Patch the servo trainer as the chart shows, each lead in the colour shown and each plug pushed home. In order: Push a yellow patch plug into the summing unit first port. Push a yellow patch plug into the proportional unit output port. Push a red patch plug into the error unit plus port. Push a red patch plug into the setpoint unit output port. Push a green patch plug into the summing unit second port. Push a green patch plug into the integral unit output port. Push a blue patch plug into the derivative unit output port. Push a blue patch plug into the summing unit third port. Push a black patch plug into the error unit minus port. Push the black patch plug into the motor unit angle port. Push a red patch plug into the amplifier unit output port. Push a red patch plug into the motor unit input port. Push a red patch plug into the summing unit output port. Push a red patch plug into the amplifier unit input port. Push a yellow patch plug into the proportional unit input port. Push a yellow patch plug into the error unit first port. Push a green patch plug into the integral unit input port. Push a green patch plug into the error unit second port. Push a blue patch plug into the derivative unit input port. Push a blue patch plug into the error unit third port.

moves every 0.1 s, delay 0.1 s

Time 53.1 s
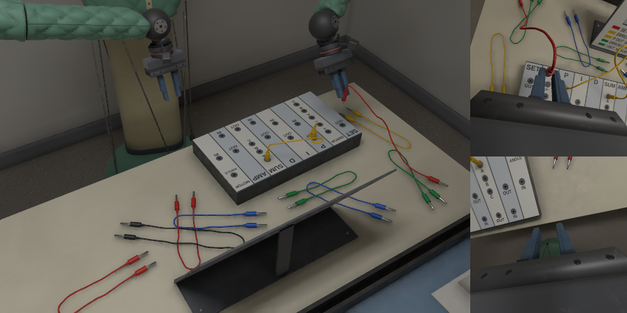C544 R456727551516595473415500447029e334639522 L584731559531581450417499445013e604654703

L485537504
L495534502
Re503502500 L498526501e502504483
L499517502
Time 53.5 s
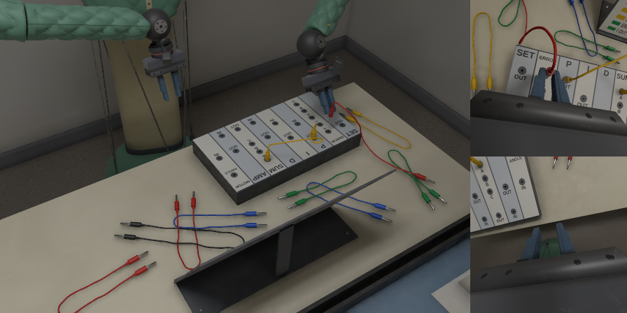C544 R456727551516595473415500447029e334639522 L577748560531581450417499445013e605657697

L499507501
hold
hold
hold
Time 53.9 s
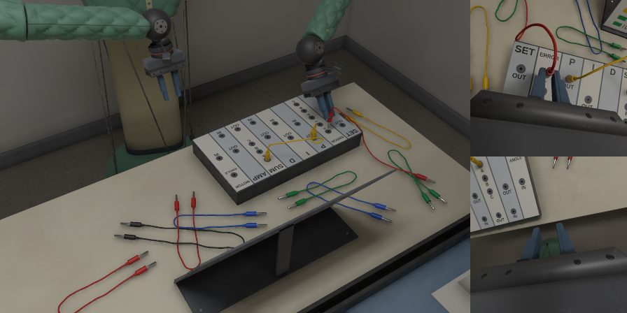C544 R456727551516595473415500447029e334639522 L577753561531581450417499445013e605657695

hold
hold
L499498500
L499499500
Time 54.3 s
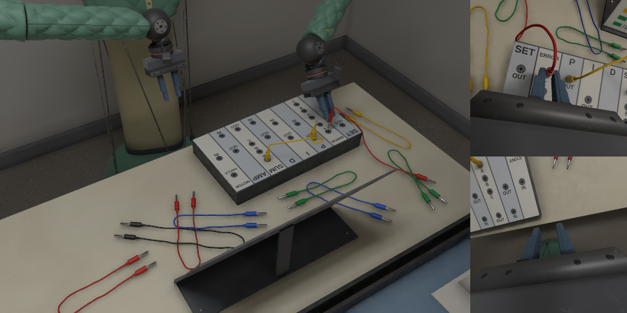C544 R456727551516595473415500447029e334639522 L577753561531581451416499445013e605657695

hold
hold
hold
hold
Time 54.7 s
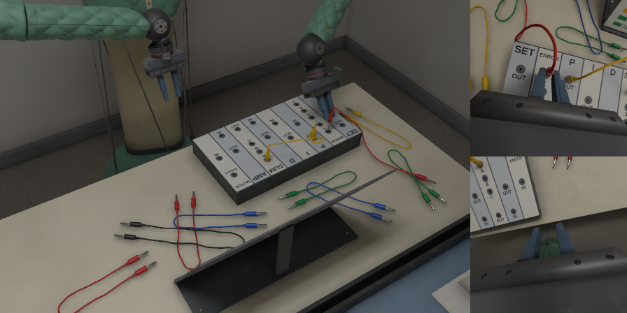C544 R456727551516595473415500447029e334639522 L577754560531581451416499445013e605657694

hold
L499501500499500499500
L499504499498500498500
L499504499
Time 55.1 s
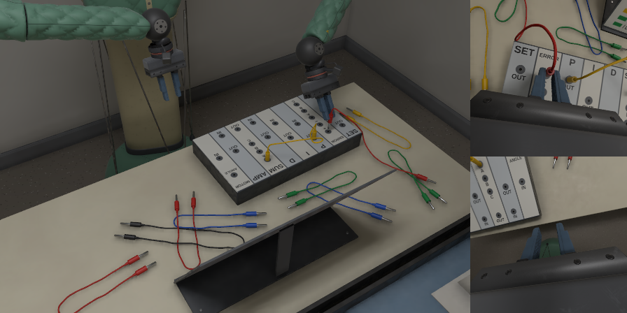C544 R456727551516595473415500447029e334639522 L577754560532580450416499445013e605658694

L499504500
L499505501
L498505501
L498502501
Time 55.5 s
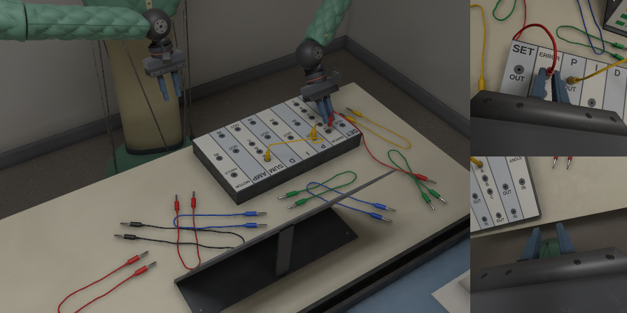C544 R456727551516595473415500447029e334639522 L577757560533580449416499445013e605658692

hold
hold
hold
L499504501
L499509501
